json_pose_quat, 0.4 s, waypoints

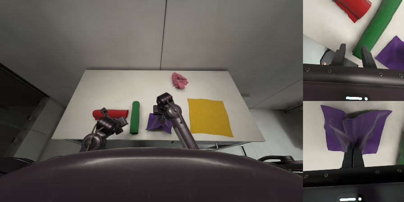R 408 -66 980, 0 0 -100, 1 100 0, 2. L 334 185 1021, 34 0 -94, 47 -87 17, 34. Base. Head 0 58. Camera 122 1 1642, 53 0 -85, 0 -100 0
{"right": {"position": [0.408, -0.066, 0.980], "rotation": [0.002, 0.003, 1.000, 0.002], "gripper": 0.002}, "left": {"position": [0.334, 0.185, 1.021], "rotation": [0.044, 0.952, 0.253, 0.168], "gripper": 0.034}, "base": [0.000, 0.000, 0.000], "head": [0.000, 1.013]}

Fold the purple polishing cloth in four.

{"right": {"position": [0.410, -0.064, 1.015], "rotation": [0.000, 0.001, 1.000, -0.003], "gripper": 0.003}, "head": [0.000, 0.997]}
